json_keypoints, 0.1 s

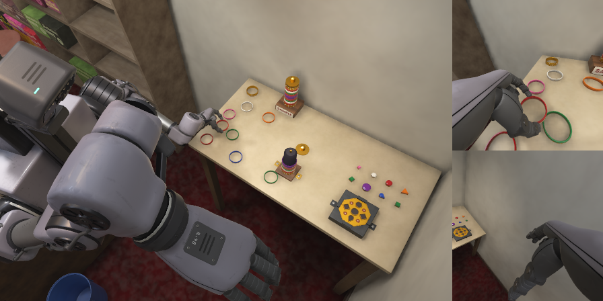R 602 -143 764, 0 0 -100, 100 0 0, 96, tips 15 -12 123, 26 105 124, 5 106 125, -16 106 122, -40 102 103. L 255 527 45, 46 19 -87, 44 -90 4, 36, tips 14 -10 124, 23 -77 125, 5 -44 68, -11 -40 60, -27 -37 55. Base. Camera 674 -231 1222, -25 46 -85, 94 34 -9
{"right": {"points": [602.3, -142.9, 884.2, 544.4, -142.9, 764.2, 660.4, -142.9, 764.2], "thumb": [15.0, -12.0, 123.1], "index": [25.9, 105.4, 124.4], "middle": [5.0, 106.3, 125.3], "ring": [-16.1, 106.2, 121.7], "little": [-39.7, 102.0, 103.2]}, "left": {"points": [200.5, 504.7, 149.0, 267.7, 502.1, 45.8, 242.9, 552.2, 43.6], "thumb": [13.9, -9.5, 124.1], "index": [23.2, -77.5, 125.4], "middle": [5.0, -43.6, 67.6], "ring": [-11.4, -40.2, 59.9], "little": [-27.1, -37.5, 55.0]}, "base": [0.0, 0.0, 0.000]}

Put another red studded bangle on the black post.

{"right": {"points": [602.5, -143.1, 884.2, 544.5, -143.1, 764.2, 660.5, -143.2, 764.2]}, "left": {"points": [241.5, 490.1, 177.0, 305.6, 494.0, 73.5, 287.2, 531.1, 71.9], "thumb": [16.6, -22.2, 124.1], "index": [22.5, -66.9, 123.8], "middle": [5.0, -43.6, 64.6], "ring": [-11.4, -41.2, 56.9], "little": [-27.1, -38.5, 53.0]}, "base": [0.0, -0.2, 0.000]}
